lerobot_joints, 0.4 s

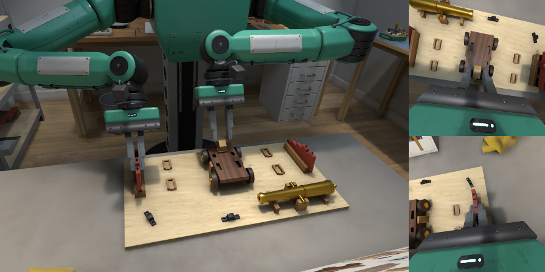R joints 56 59 -64 124 -139 80 65, 584 -279 68, 59 -4 -81, -6 -100 1, 7. L joints 84 11 -91 107 -123 91 93, 543 -71 85, 45 -2 -89, -6 -100 0, 27. Torso joints 521. Base. Camera 1054 -293 462, -78 27 -57, 30 95 5
{"right_j1.pos": 56.3, "right_j2.pos": 58.6, "right_j3.pos": -64.4, "right_j4.pos": 124.2, "right_j5.pos": -139.4, "right_j6.pos": 80.3, "right_j7.pos": 65.2, "right_grip.pos": 7, "left_j1.pos": 84.1, "left_j2.pos": 10.9, "left_j3.pos": -91.4, "left_j4.pos": 106.8, "left_j5.pos": -123.1, "left_j6.pos": 90.6, "left_j7.pos": 92.6, "left_grip.pos": 24, "t1.pos": 521.2, "forward.pos": 0.0, "left.pos": 0.0, "turn_left.pos": 0.0}

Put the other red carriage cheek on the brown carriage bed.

{"right_j1.pos": 61.6, "right_j2.pos": 54.6, "right_j3.pos": -62.3, "right_j4.pos": 124.8, "right_j5.pos": -134.6, "right_j6.pos": 87.0, "right_j7.pos": 66.0, "right_grip.pos": 0, "left_j1.pos": 87.5, "left_j2.pos": 16.0, "left_j3.pos": -88.5, "left_j4.pos": 111.1, "left_j5.pos": -121.3, "left_j6.pos": 92.1, "left_j7.pos": 90.6, "left_grip.pos": 24, "t1.pos": 521.6, "forward.pos": -0.2, "left.pos": 0.0, "turn_left.pos": 0.0}
